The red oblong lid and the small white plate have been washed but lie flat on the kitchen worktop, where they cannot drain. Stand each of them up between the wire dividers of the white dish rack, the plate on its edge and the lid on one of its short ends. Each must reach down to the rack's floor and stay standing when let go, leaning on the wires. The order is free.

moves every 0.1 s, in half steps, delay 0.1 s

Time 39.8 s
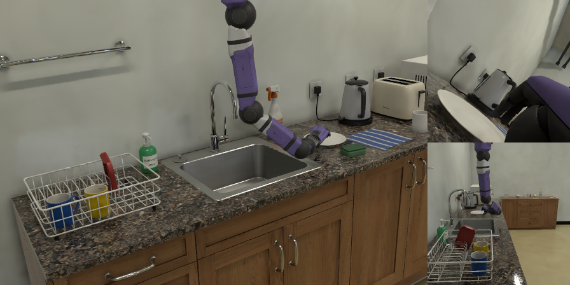C520 R607686758535567565532426559035t515523622i521573623m504572623r487573619l473575608e528628695

R500506510
R500506510
R500506510
R501508508
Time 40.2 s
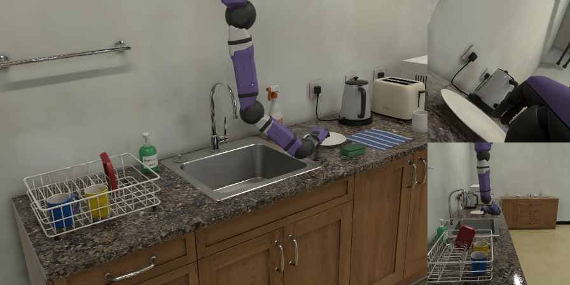C520 R607687760535567565532426559035t515523622i521573623m504572623r487573619l473575608e528628695

R501508506
R500508503
R500510500
R500510500
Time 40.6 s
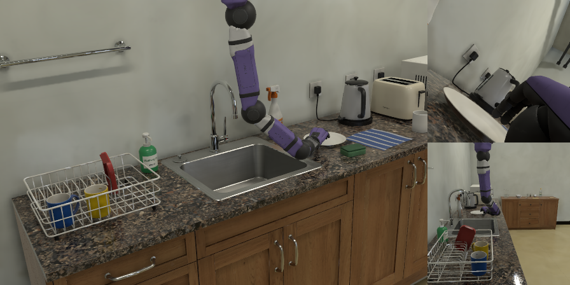C520 R607689761535567565532426559035t515523622i521573623m504572623r487573619l473575608e530628695

R501510498
R500500500
hold
Rt500496500
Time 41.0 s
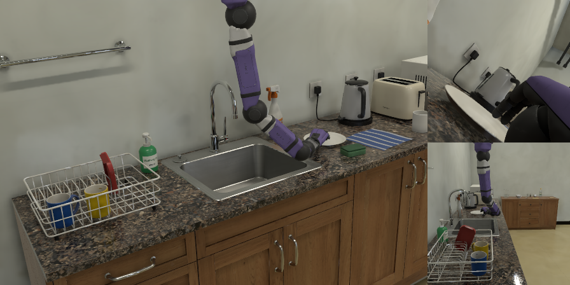C520 R607689761535567565533426559034t515524622i521573623m504572623r487573619l473575608e531628695

Rt500498500
hold
R498500499
hold
R502500504
R506498512
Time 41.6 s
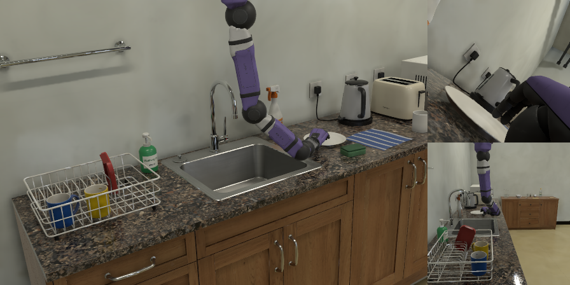C520 R607689761535567565532426559035t515523622i521573623m504572623r487573619l473575608e531628695

R511498519t500498501
R512498523501500498500
R514500524t500499500
R512500523t500500499
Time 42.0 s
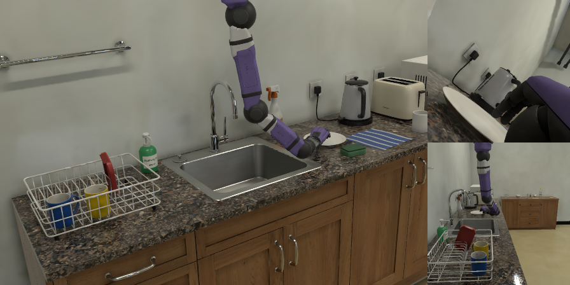C520 R610689765536567565532426559036t515522622i521573623m504572623r487573619l473575608e533628696

R511500522
R509500518t500501500
R507500513
R507500511
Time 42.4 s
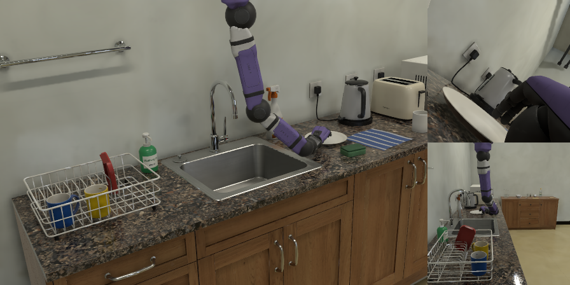C520 R612689769536567565532426559036t515522622i521573623m504572623r487573619l473575608e535627697

hold
hold
hold
Ri500494500m500497500r500497500l500497500
Rt500500501i500493500m500496500r500495500l500495500
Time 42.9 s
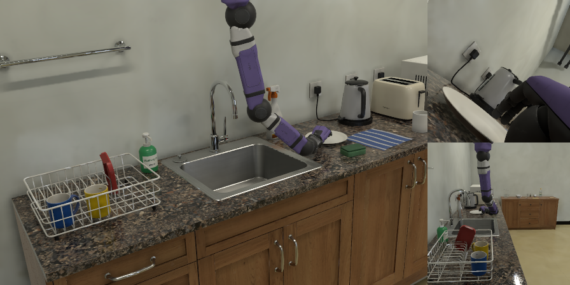C520 R612689769536567565532426559034t515522622i521571623m504572623r487572619l473574608e535627697

Rt500499500i500492499m500496500r500495500l500495500
Rt500499500i500492499m500496500r500495500l500494500
Rt500500499i500494499m500496500r500495500l500494500
Rm500496501r500495500l500495500
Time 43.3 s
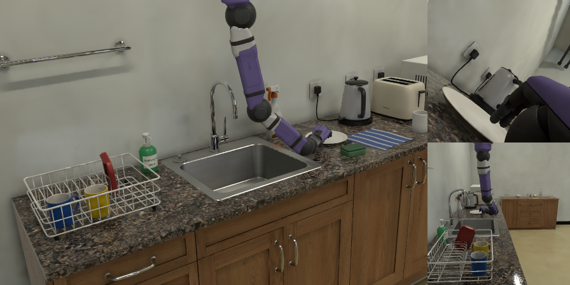C520 R612689770536567565532425559027t515522622i521561622m504566623r487565619l473567608e535627697

Ri500498499m500496500r500495500l500496500
Ri500499500m500495500r500495500l500496500
Rt500500501m500494500r500495500l500496500
Ri500501500m500495500r500495500l500496500
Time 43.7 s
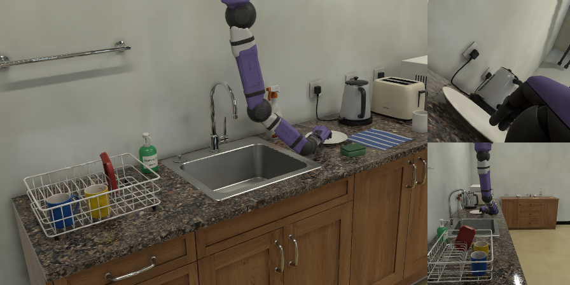C520 R612689770536567565532425559023t515522622i521559622m504560623r487559619l473561608e536627697

Ri500498500m500495500r500495500l500496500
Ri500496499m500495500r500495500l500495500
Ri500495499m500495500r500496500l500495499
Ri500496499m500496500
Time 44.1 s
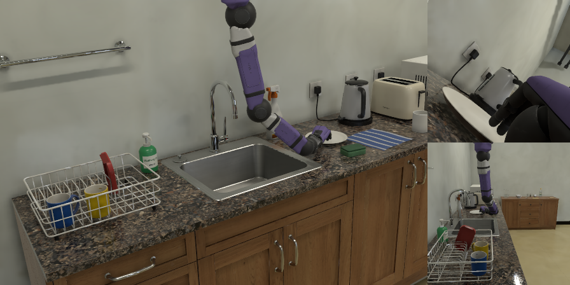C520 R612689769536567565532425559018t515522622i521556621m504554623r487553620l472555607e535627697

Ri500497499
Rt500508499i500499500r500496500l500497500
Rt502521494i499494498m500496498
Rt504536485i499486494m500492495
Rt506540477i499480490m501489493
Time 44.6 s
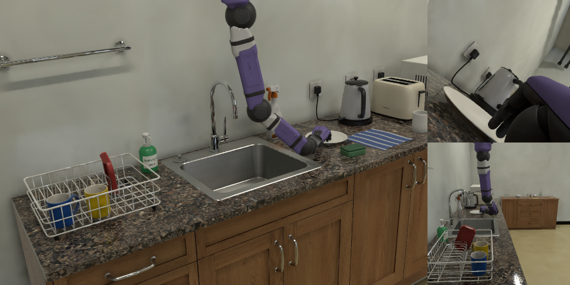C520 R612689769536567565532426559001t516533620i520550620m504549622r487549620l472552607e535627697

Rt504533481r502494497
Rt505536480i498480489m502486494r502491496l500499500
hold
R501498498t505535479
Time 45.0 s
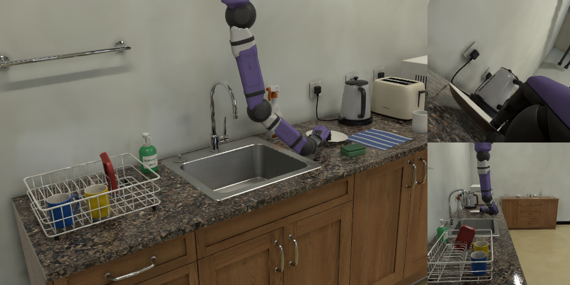C520 R612689770536567566532425559000t516537620i521549619m504548622r487549620l472551606e536627697

R500496500t504536478i498479489r502493497
R500494500499500502500
R502476501495500503500
R502452501489500507500
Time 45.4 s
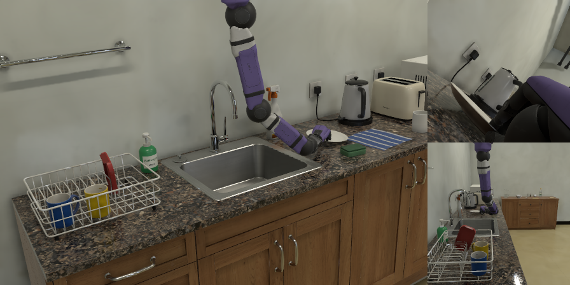C520 R612688770535567565532426559000t517536620i521548619m505548623r488548619l472550606e533628697

R499428502485500509500
R499414502482502509500
R502396501481502511500
R500384503481502511500
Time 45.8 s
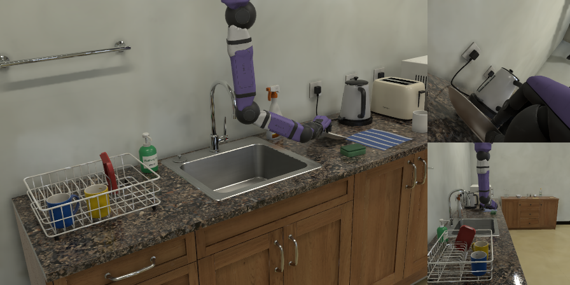C520 R612674770531576557537435567000t517537620i521550619m505547622r488546619l472550606e520629696

R503380503482500509500i498477487m501487492r501497498
R500386503484500507500
R504404501488500506500t503533480i498474486
R503426500492500504500
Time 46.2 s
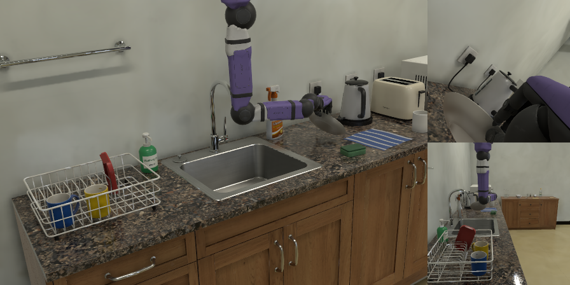C520 R612651770526585546541447574000t518539619i521552620m504547622r489546618l472550606e521629696

R503458500m502486492r500498499
R502482501500500500500
R500498500
hold
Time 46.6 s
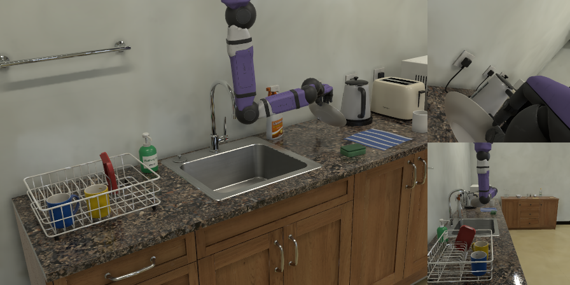C520 R612644770524587543542450576000t518539619i521552620m504546623r488546618l472550606e524629696

R500498500
R500490500t502533480i498474485m502486491r500499500e500492500
R500476500e500476500
R500458500e500462500
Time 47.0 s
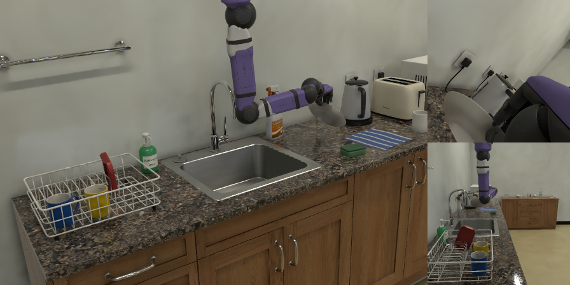C520 R612643770524587544542450576000t518539619i521552620m504546623r488546619l472550606e524627696

R500446500e503456500
R500444500e504456501
R500450500e503456500
R500456500e500456500
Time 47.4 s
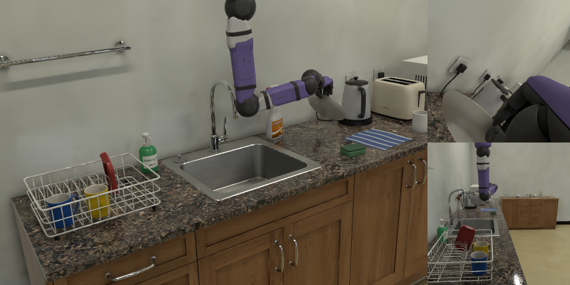C520 R612632770524587544542450576000t518539619i521552620m504546623r488546619l472550606e524618696

R500456500e500456500
R500460500t501533480m502485490r500498499e498456499
R500474500e496462499
hold
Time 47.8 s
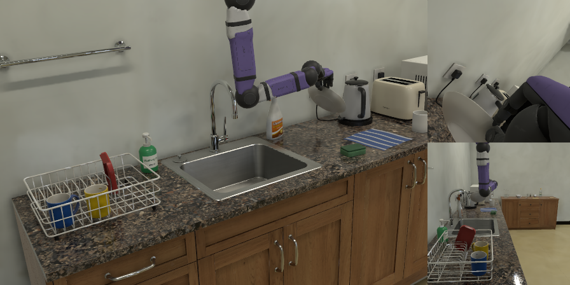C520 R612624769524587544542450576000t518539619i521552620m504546623r488546619l472550606e524609696

hold
hold
hold
Rt500532481i498473485r500499500
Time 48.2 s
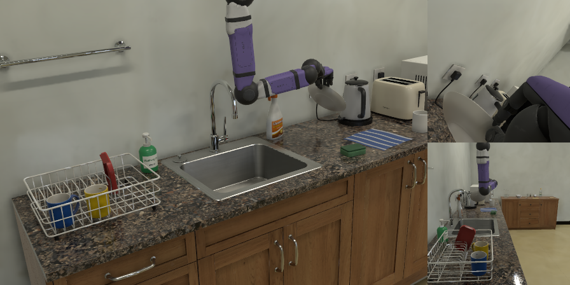C520 R612624770524587544542450576000t518539619i521552620m504546622r488546619l472550606e524609696

R503498487500504503500
R506500461501510508500
R509502428500518516500m502484489
R513508400498528522500
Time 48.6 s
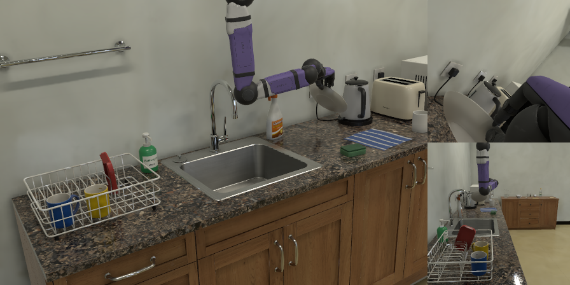C520 R613625762522588542550453573000t517538619i521551620m504546622r487546619l472550606e523609696

R519514384495534522500
R517520377494534521500
R515522376492536519500
R515524376493536518500
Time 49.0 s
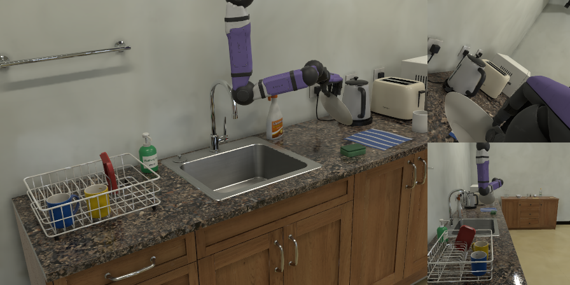C520 R616628737518592534572465560000t517538619i521551620m504546622r487546619l472550606e521609696

R511526375492536517500
R506526374492536514500
R498524375490536512500
R492524376490536512500
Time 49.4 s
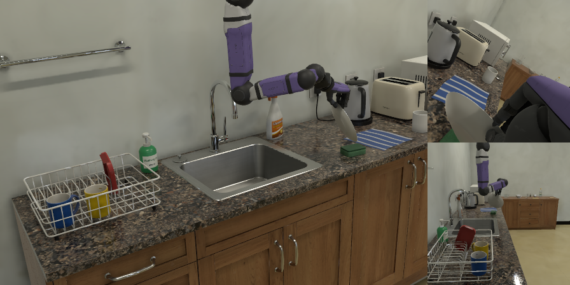C520 R617634712515596525588475541000t517538619i521551620m504546622r487546619l472550606e520609696

R489524376490538512500
R482524375491538511500t499532481r500501500
R474522376491536511500
R465520377493536512500
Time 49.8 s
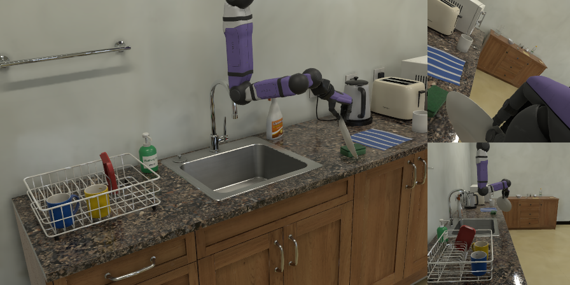C520 R614639686513598515597485518000t517539619i521551620m504547622r487547619l472550606e519609697

R460518381493536512500t499531482i498473485r501495498
R453518383491536511500
R446516385491536511500
R438514389491536511500
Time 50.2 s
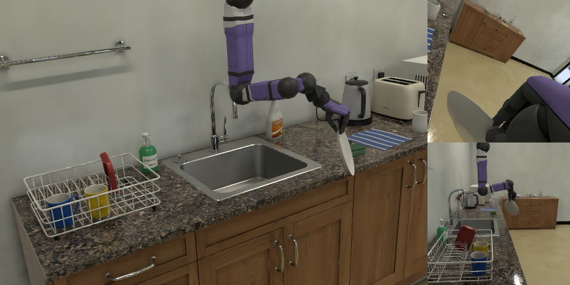C520 R604643662508599508599492493000t517538620i521551620m504546622r487545619l472550606e519609698

R431510391493536512500
R425508396494536511500
R419506399492536509500
R413504407492536509500
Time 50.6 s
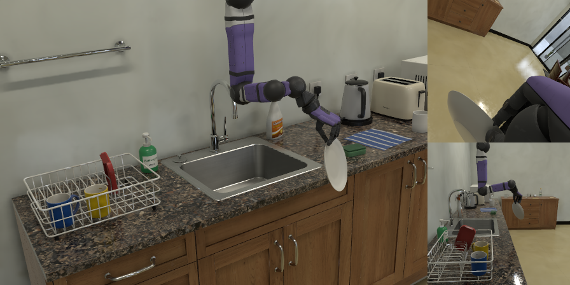C520 R589645641503600503595498469000t517538620i521551620m504546622r487545619l472550606e520609698

R409500412492536509500
R405496414492536509500
R399492419492536509500m502483489r501498499
R394488425494536508500
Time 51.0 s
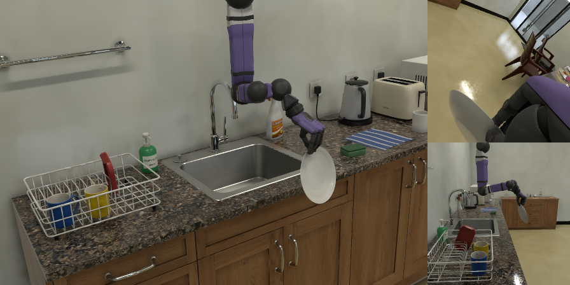C520 R570645623497600499584502446000t517538620i521551620m504546622r488545619l472550606e521609697

R390484432492536507500
R388480438491536505500
R386478444489536507500
R384474450489536507500
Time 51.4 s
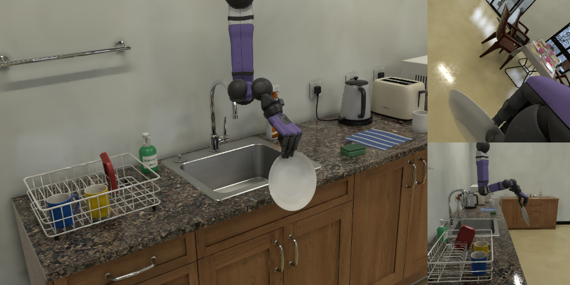C520 R547642610493600494568501426000t517538620i521551620m504546622r488545619l472550606e521609696

R382470459489536507500
R378468463489534507500
R379466469491534505500
R376464475491534505500
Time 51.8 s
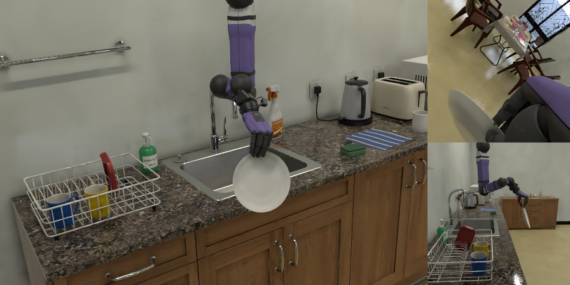C520 R523636602488599490548497412000t517538620i521551620m504546622r488545619l472550606e520609694

R376464482489534507500
R375464489489534507500
R377462493491532505500t498532482m502483488
R376462498491532505500
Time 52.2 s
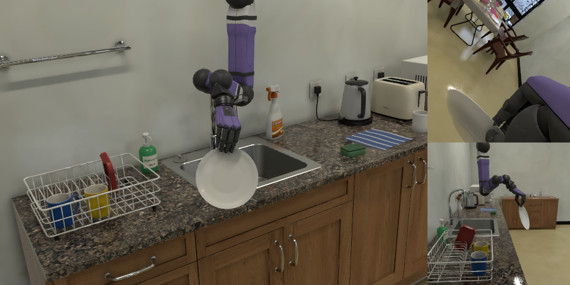C520 R498629599482598487526492404000t517538620i521551620m504546622r488545619l472550606e517608691

R375464505492532507500
R378466512493532505500
R377468516493530505500
R376470521492530504500
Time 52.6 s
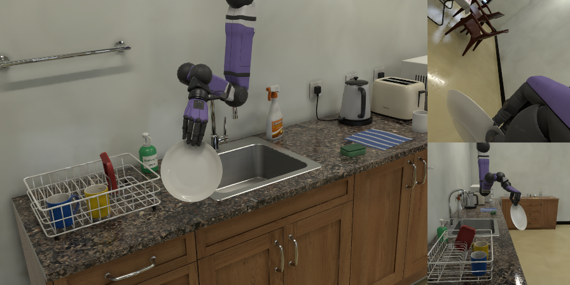C520 R472623601476596486504487401000t517538620i521551620m504546622r488545619l472550606e510608687

R376472523495530503500
R379474529496530502500
R377474532496528502500
R377478537497528500500
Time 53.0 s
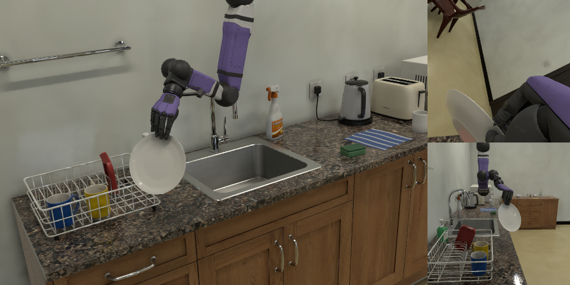C520 R447618607473596488484484403000t517538620i521551620m504546622r488546619l472550606e501606685

R379480539497528497500
R381482543497528497500
R381484548498528496500
R383488550499526494500
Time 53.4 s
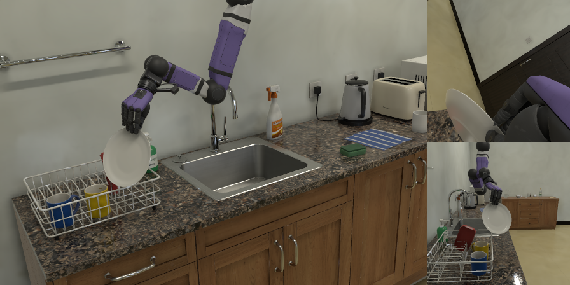C520 R422615616474596492465483408000t517538620i521551620m504546622r488545619l472550606e489602685

R382488551501526493500
R384492555502526491500
R383494560502528488500
R386498562504528485500t497532481m502482487
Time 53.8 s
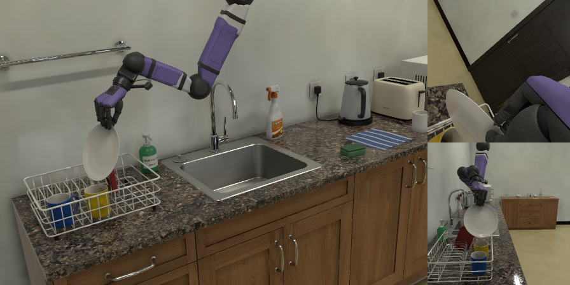C520 R398614627481598497447487416000t517538620i521551620m504546622r488545619l472550606e474596686

R389500565505528481500
R392500567505526478500
R405502564506524479500
R425502552505520484500
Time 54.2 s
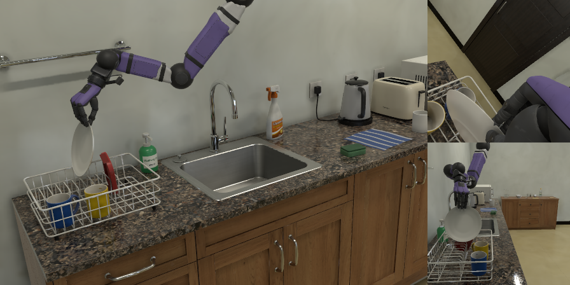C520 R377615641496600503432499427000t516538620i521551620m504546622r488545619l472550606e458584689

R452502534503514490500
R477500515501506496500
hold
hold
